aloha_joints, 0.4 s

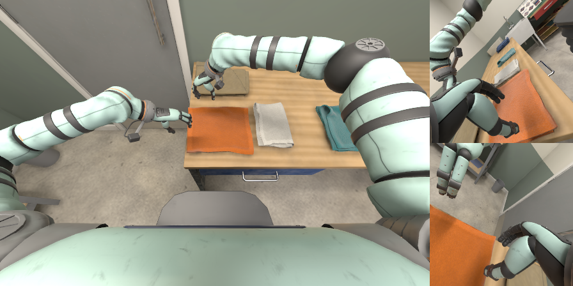R joints 92 30 -84 75 111 -59 7, 535 38 954, -1 -16 -99, 33 93 -15, 49, tips 12 8 105, 18 70 106, 3 70 105. L joints 41 66 -45 125 96 -51 -1, 393 123 945, 5 -20 -98, -32 92 -21, 50, tips 12 -8 105, 18 -70 106, 3 -71 105. Torso joints 271. Base. Head 0 57. Camera 111 1 1379, 45 0 -89, 0 -100 0
[0.715, 1.160, -0.786, 2.182, 1.672, -0.889, -0.019, 0.62, 0.012, -0.008, 0.105, 0.018, -0.070, 0.106, 0.003, -0.071, 0.105, 1.603, 0.521, -1.469, 1.308, 1.936, -1.028, 0.113, 0.61, 0.012, 0.008, 0.105, 0.018, 0.070, 0.106, 0.003, 0.070, 0.105, 0.271, 0.000, 0.000, 0.000, 0.001, 1.000]

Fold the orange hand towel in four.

[0.754, 1.099, -0.796, 2.082, 1.927, -0.970, -0.330, 0.62, 0.012, -0.008, 0.105, 0.017, -0.070, 0.106, 0.003, -0.070, 0.105, 1.606, 0.254, -1.373, 0.887, 2.130, -1.246, -0.226, 0.62, 0.012, 0.008, 0.105, 0.018, 0.071, 0.106, 0.004, 0.071, 0.105, 0.271, 0.000, 0.000, 0.000, -0.002, 0.999]
